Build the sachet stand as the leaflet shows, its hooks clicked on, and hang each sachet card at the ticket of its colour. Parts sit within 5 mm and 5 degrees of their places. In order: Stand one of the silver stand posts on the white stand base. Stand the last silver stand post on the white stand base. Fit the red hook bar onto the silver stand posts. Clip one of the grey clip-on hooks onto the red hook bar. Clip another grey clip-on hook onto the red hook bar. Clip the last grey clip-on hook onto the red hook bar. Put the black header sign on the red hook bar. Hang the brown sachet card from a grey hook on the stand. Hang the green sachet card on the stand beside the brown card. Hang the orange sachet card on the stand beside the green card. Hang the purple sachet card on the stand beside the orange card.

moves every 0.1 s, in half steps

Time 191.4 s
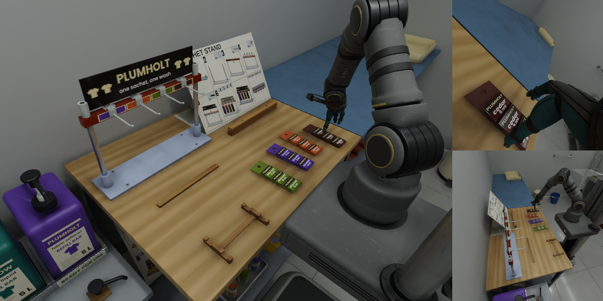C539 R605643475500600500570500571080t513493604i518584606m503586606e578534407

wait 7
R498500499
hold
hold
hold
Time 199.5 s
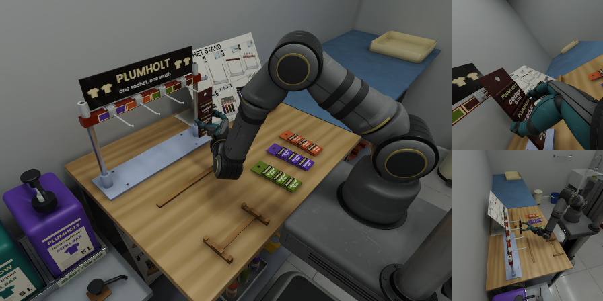C539 R490617439426502567567494574054t513510605i517578607m503576605e535548380

R468508529
R465506533
R463504535500500500500
R465502533t498510499
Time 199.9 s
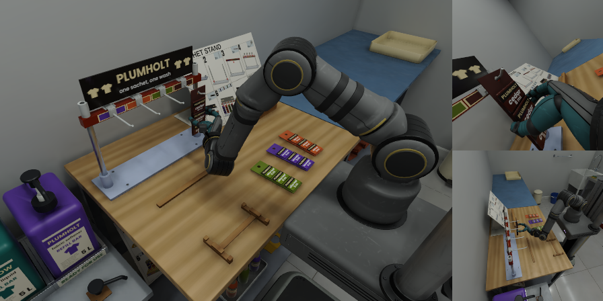C539 R484619444426502567567494574054t513510605i517578607m503576605e534552382

R476502525
R486500515
hold
hold
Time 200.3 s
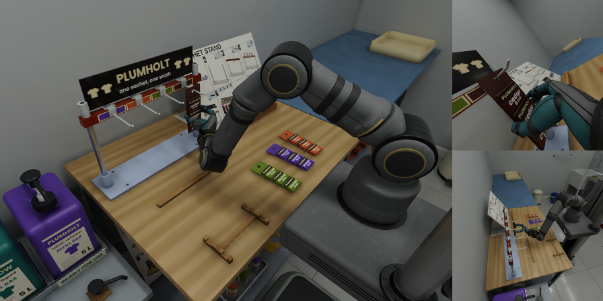C539 R481619447426502567567494574054t512510604i517578607m503576605e533554383

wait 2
R502500501t500505500i500499500m501495500
Rt501500500i500499500m500499500
Rt500499500i500501500m500501500
Rt500499500i500502500m500502500
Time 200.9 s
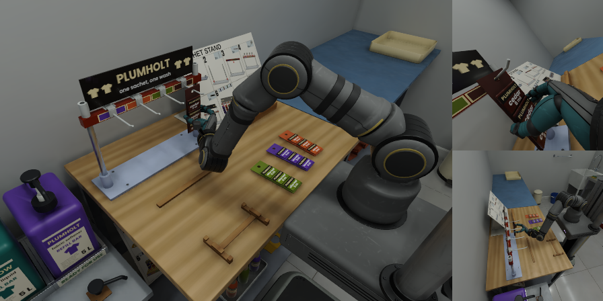C539 R481619447426502567567494574057t512508605i517578607m503577605e533554383

Rt500498500i500503500m500503500
Rt500498500i500503500
Rt500498500i500501500
Rt500493500i500501500m500499500
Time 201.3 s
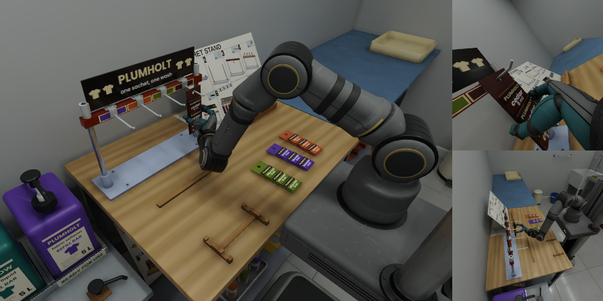C539 R481619447426502567567494574061t512507605i517581607m503579605e533554383

R503500500i500500499m500499500
hold
R510498493i500499499
R519498485i500498499
